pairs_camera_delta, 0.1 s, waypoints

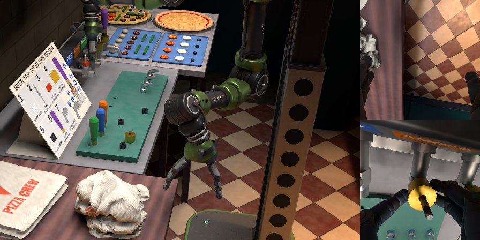R -361 -273 2178, -8 77 64, -13 -64 75, 27, tips 0 -23 144, 12 21 146, -12 22 146. L 37 189 1469, -18 92 35, 98 20 -4, 126, tips 0 75 145, 12 -74 147, -12 -74 147. Base. Camera 994, 6 -87 -50

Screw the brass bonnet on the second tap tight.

R: position x=+1 y=-1 z=+0 rotation rx=-1.4 ry=+20.4 rz=+11.6 grip=-15 thumb thumb_x=+0 thumb_y=+29 thumb_z=-13 index index_x=+0 index_y=-22 index_z=-8 middle middle_x=+0 middle_y=-24 middle_z=-9 | L: position x=+0 y=+1 z=+0 rotation rx=+0.5 ry=+0.2 rz=-0.3 | base forward=+0 left=+0 turn_left=+0.0
